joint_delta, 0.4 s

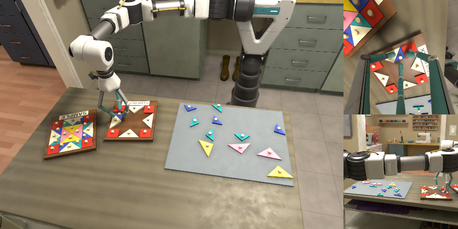R joints 106 75 -98 73 -89 93 41, 535 -553 39, 0 0 -100, -72 69 0, 34, tips 0 -24 199, 20 11 200, -21 12 200. Torso joints 287. Base. Camera 1143 -126 758, -65 -21 -73, -23 97 -7

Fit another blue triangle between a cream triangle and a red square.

R517496518559502534502504t500499500i502501500m499501500 B500500500
